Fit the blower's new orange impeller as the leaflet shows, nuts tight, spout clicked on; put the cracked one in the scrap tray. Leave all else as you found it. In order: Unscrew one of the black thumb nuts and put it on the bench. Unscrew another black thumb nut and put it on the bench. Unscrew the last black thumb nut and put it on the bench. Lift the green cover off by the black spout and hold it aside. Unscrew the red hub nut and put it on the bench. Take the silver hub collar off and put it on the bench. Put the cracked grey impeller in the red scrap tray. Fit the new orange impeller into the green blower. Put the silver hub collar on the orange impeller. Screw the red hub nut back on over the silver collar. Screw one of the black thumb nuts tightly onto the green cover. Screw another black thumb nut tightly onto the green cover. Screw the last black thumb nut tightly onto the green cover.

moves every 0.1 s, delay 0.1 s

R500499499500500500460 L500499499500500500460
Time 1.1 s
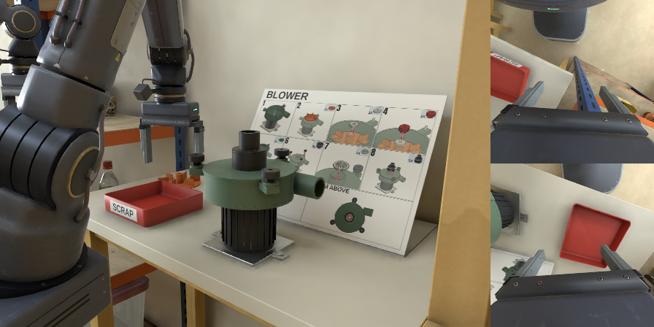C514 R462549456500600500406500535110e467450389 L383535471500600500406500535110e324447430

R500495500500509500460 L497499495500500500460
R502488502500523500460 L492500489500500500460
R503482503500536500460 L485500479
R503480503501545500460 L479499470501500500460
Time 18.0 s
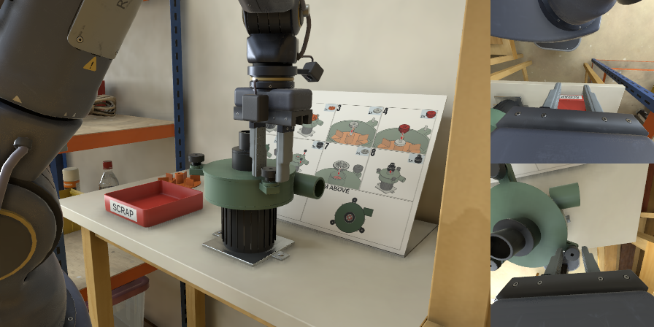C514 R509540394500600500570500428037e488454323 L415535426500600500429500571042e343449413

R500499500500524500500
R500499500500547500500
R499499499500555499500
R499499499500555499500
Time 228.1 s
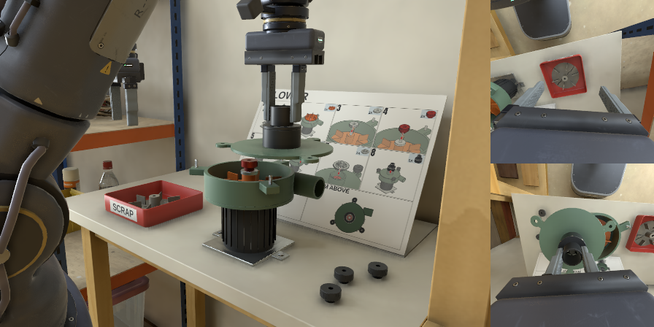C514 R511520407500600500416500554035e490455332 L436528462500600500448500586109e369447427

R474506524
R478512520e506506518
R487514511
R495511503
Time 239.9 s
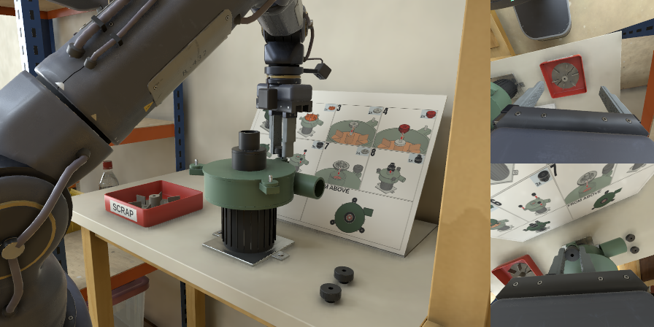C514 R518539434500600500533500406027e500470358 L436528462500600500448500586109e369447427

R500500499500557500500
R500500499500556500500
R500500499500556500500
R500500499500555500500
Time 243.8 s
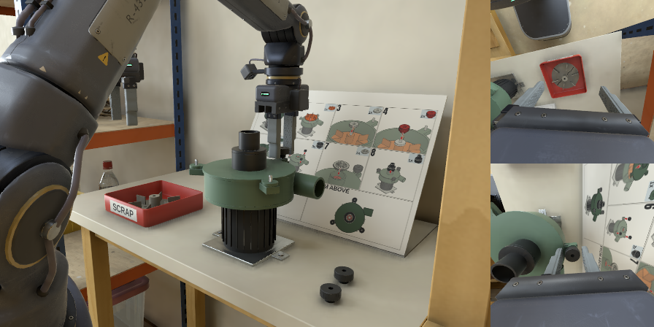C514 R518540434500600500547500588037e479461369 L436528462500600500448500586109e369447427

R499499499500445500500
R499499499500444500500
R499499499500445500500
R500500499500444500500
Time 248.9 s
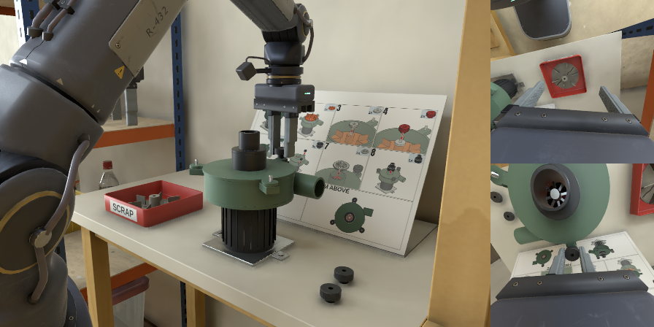C514 R518539434500600500451500587027e484462365 L436528462500600500448500586109e369447427

R500500498500556500500
R500500498500555500500
R500500498500556500500
R500500498500556500500
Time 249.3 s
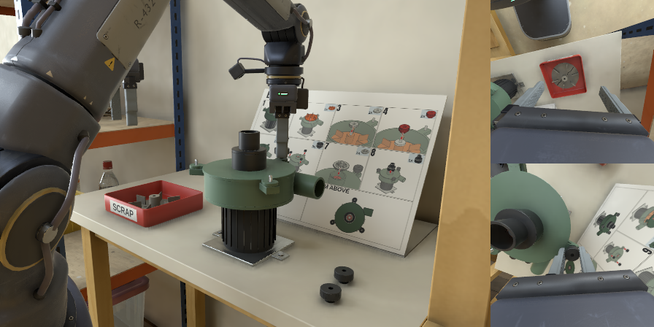C514 R518539434500600500532500595027e479461368 L436528462500600500448500586109e369447427

R500500498500557500500
R500500498500556500500
R500500498500555500500e492501507
R500500498500552500510
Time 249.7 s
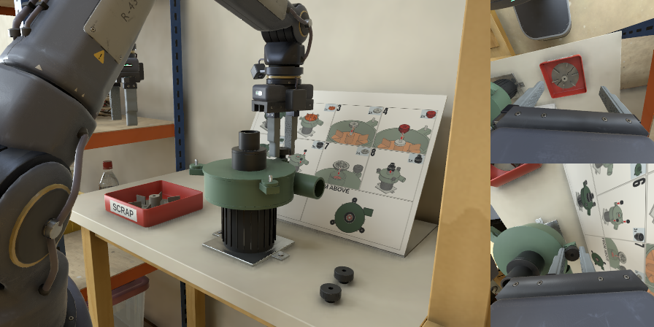C514 R518540434500600500593500538027e474460372 L436528463500600500448500586109e369447427

R500500498500532500500
hold
R500499498500502500500
R500499499
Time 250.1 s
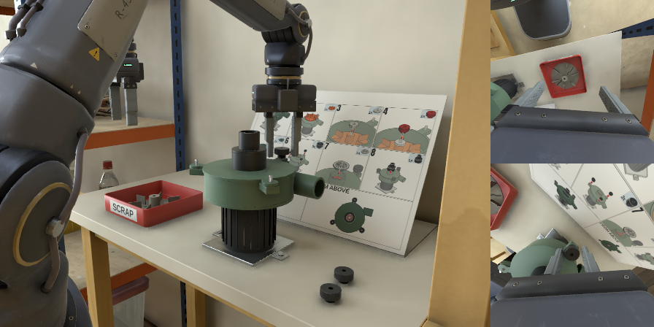C514 R518540434500600500600500510037e473460373 L436528462500600500448500586109e369447427

hold
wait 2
R499499500500476500500
R499499500500452500500
R500499499500445500500
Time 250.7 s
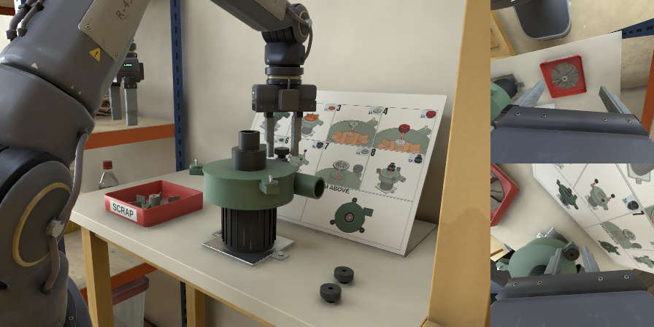C514 R518540434500600500594500533037e475461371 L436528462500600500448500586109e369447427

R499499499500444500500
R499500499500444500500
R500500499500445500500
R500499499500444500500
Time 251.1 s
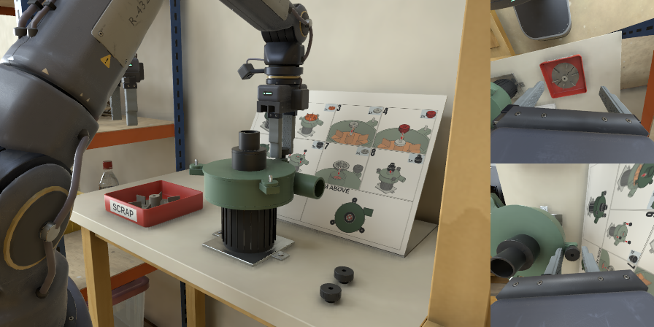C514 R518540434500600500537500593037e480461368 L436528462500600500448500586109e369447427

R499499499500444500500
R499499499500445500500
R500500499500445500500
R500500499500444500500
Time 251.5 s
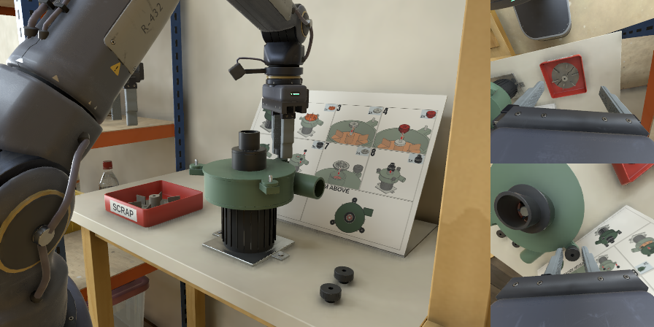C514 R518540434500600500455500589037e485462365 L436528462500600500448500586109e369447427

R499499499500444500500
R499499499500444500500
R499499499500444500500
R500499499500445500500
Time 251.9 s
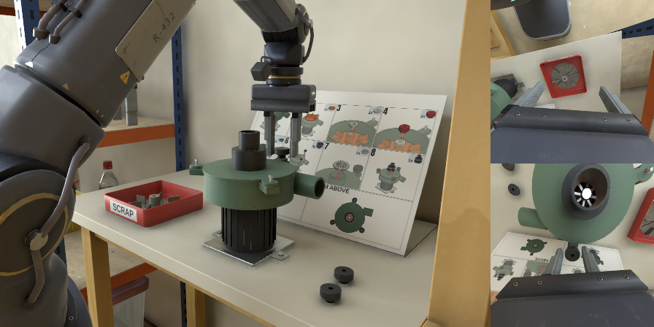C514 R518540434500600500403500526037e489463363 L436528462500600500448500586109e369447427

R500499499500445500500
R499500499500444500500
R499500499500444500500
R500500499500444500500
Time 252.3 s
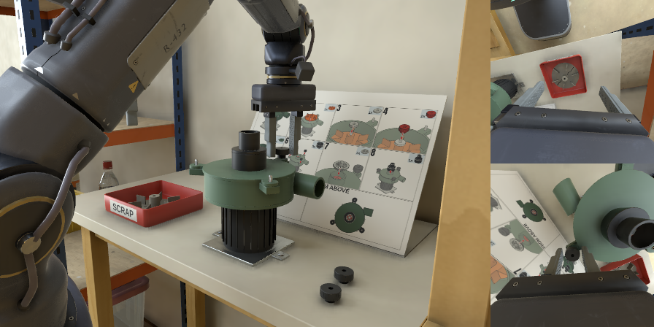C514 R518540434500600500417500445037e494466361 L436528462500600500448500586109e369447427

R500499499500444500500
R499499499500444500500
R499499499500445500500
R499500499500444500500
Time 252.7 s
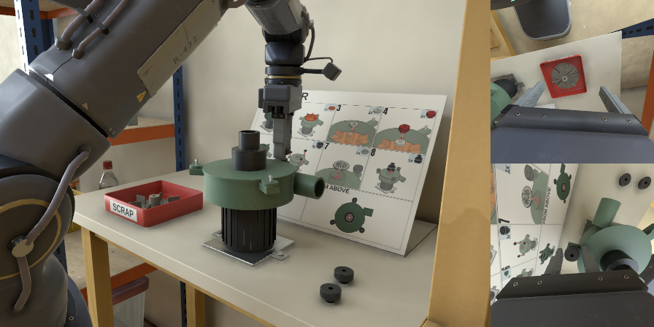C514 R518540434500600500487500401037e498468359 L436528462500600500448500586109e369447427

R500499499501446500500
R500499499501446500500
R499500499500449500464
R499500499500468500500
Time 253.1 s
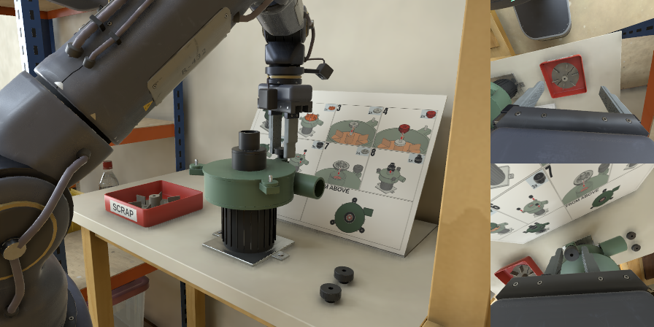C514 R518540434500600500565500424037e502471358 L436528462500600500448500586109e369447427

hold
hold
R500499499
hold
hold
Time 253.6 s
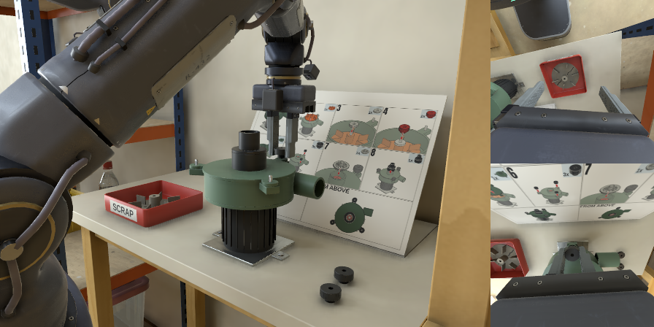C514 R518540434500600500578500437027e502471358 L436528462500600500448500586109e369447427

R500499499500523499500
R500499499500547500500
R500499499500555500500
R500499499500555499500
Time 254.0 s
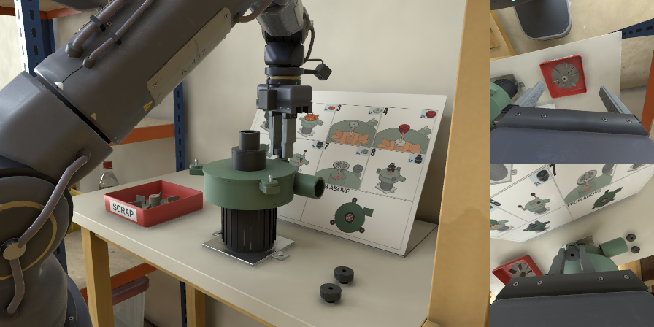C514 R518540434500600500532500405027e499469358 L436528462500600500448500586109e369447427

R500499499500555500500
R500499499500555500500
R500499498500555500500e494497503
R500499498500556500500
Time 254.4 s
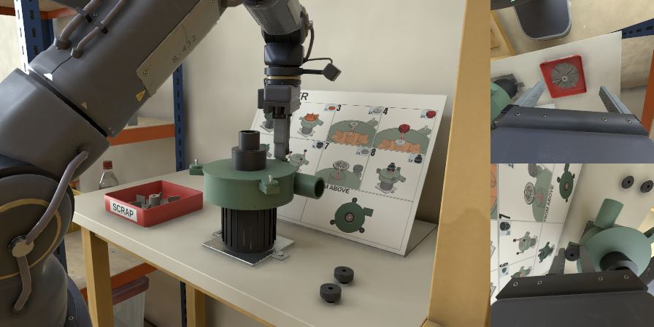C514 R518540434500600500451500413027e496467360 L436528463500600500448500586109e369447427

R500499498500556500500
R500499498500556500500
R500499498499555500500
R500499498499555500500
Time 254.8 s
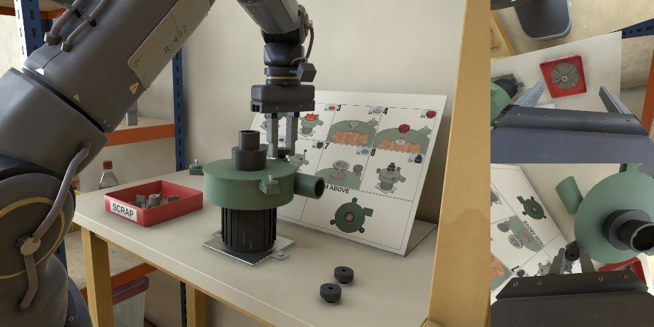C514 R518540434500600500402500480027e491465362 L436528462500600500448500586109e369447427

R500499498500555500500
R500499498500556500500
R500499498500555500500
R499499498500555500500
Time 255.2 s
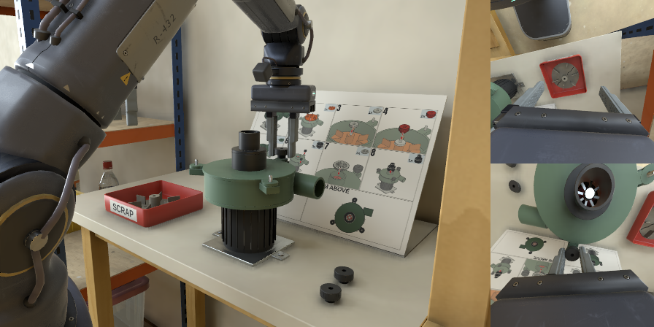C514 R518540434500600500419500559027e487463364 L436528463500600500448500586109e369447427

R499499498500556500500
R499499498500556500500
R499499498500556500500
R499499498500556500500
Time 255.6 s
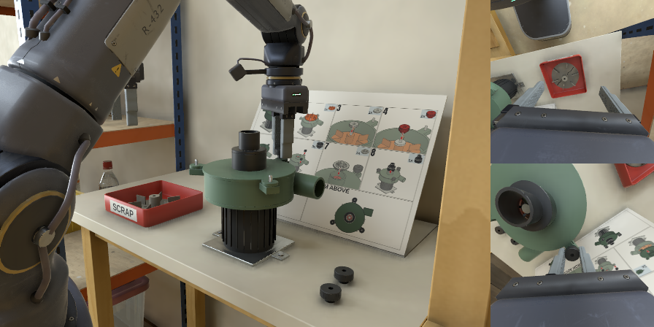C514 R518540434500600500491500600027e482461367 L436528462500600500448500586109e369447427

R499499498501556500500
R499499499501556500500
R499499499500555500500
R499499499500556500500
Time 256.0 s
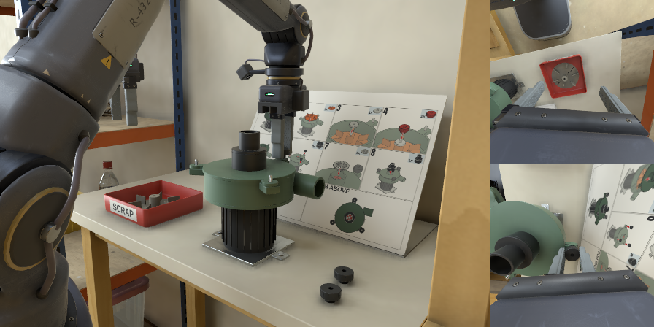C514 R518540434500600500569500573027e477461370 L436528462500600500448500586109e369447427

R499499499500555500500
R499499499500551500510
R500499499500533500500
R500499499500511500500
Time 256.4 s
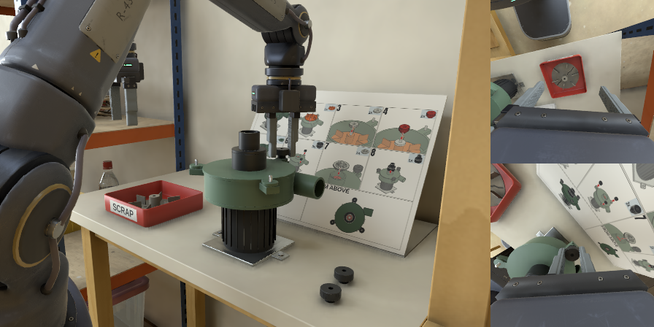C514 R518540434500600500599500512036e473461373 L436528462500600500448500586109e369447427

hold
hold
hold
R499499499500476500500
R499499499500453500500
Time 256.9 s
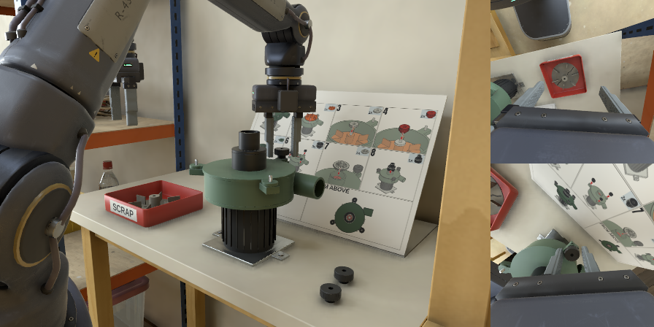C514 R518540434500600500597500524037e473461372 L436528462500600500448500586109e369447427

R500499499500444500500
R500499499500444500500
R500500499500445500500
R499500498500444500500
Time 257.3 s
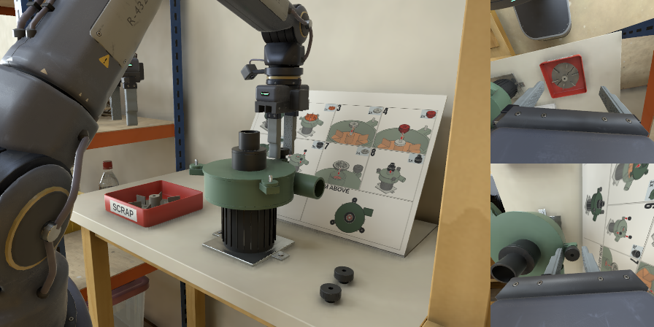C514 R518540434500600500548500588037e479461369 L436528462500600500448500586109e369447427

R499499499500443500500
R500499499500445500500
R500499499500444500500
R499499499500446500500
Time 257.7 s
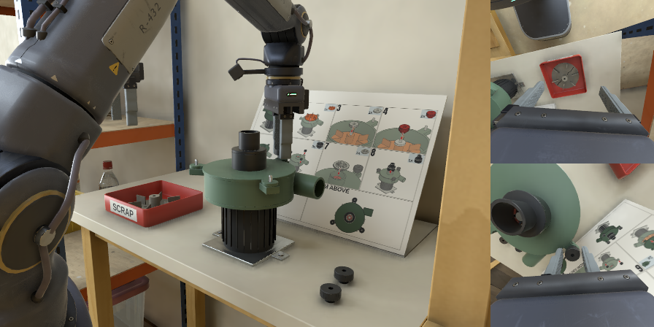C514 R518540434500600500464500593037e483462366 L436528462500600500448500586109e369447427

R499499499500445500500
R499500499500444500500
R500500499500445500500
R500499499500445500500
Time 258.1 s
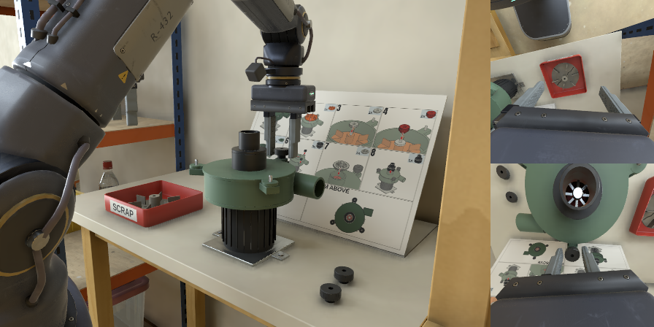C514 R518540434500600500406500535037e488463363 L436528462500600500448500586109e369447427

R500499499500446500500
R499499499500444500500
R499500499500444500500
R500500499500445500500
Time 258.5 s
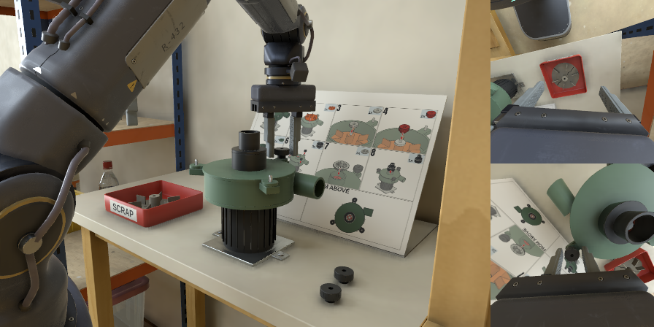C514 R518540434500600500412500453037e493465361 L436528462500600500448500586109e369447427

R500499499500445500500
R499499499500444500500
R499500499500444500500
R499500500500444500500
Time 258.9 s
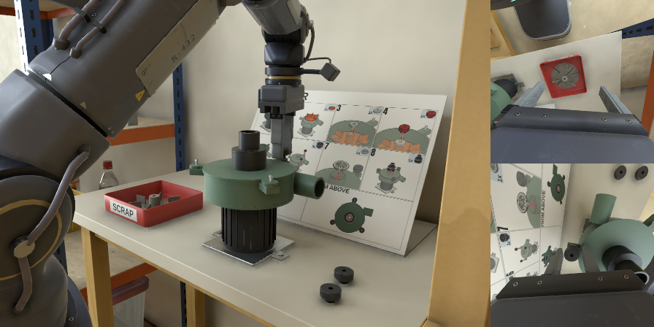C514 R518540434500600500475500403037e497468359 L436528462500600500448500586109e369447427

R500499500500444499500
R500499499500445499500
R499499499500445500500
R499499499500449501464
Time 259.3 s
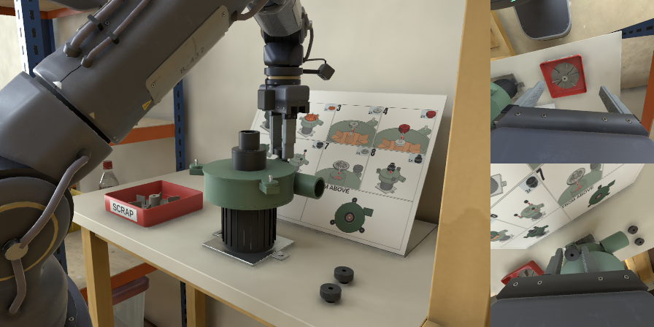C514 R518540434500600500556500417037e500470358 L436528462500600500448500586109e369447427

R500499499500467500500
R500500499
hold
R500499499500500500500
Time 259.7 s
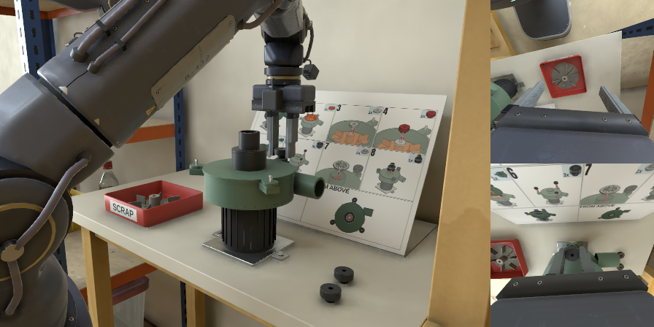C514 R518540434500600500578500437027e502471358 L436528462500600500448500586109e369447427

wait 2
R499499499500524500500
R499500499500547500500e496496502
R499500499500555500500
R500500499500556500500
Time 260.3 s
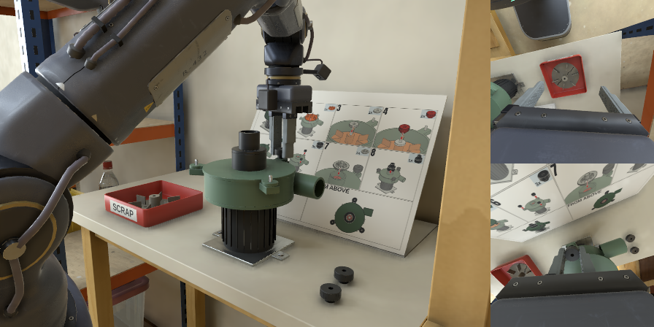C514 R518540434500600500533500406027e500470359 L436528462500600500448500586109e369447427

R500500499501556500500
R500500499501555500500
R500500499500556500500
R500500498500556500500
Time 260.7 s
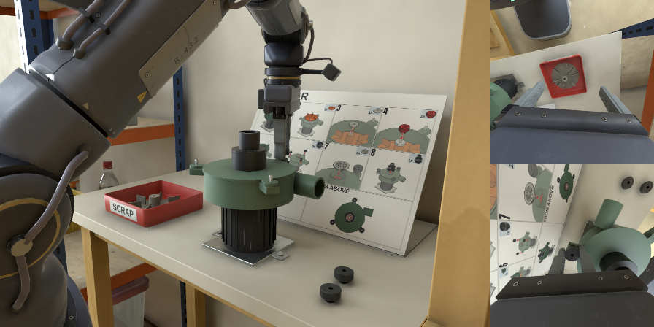C514 R518540434500600500451500413027e496467360 L436528462500600500448500586109e369447427

R500500498500556500500
R500500498500556500500
R500500498500555500500
R499500498500556500500
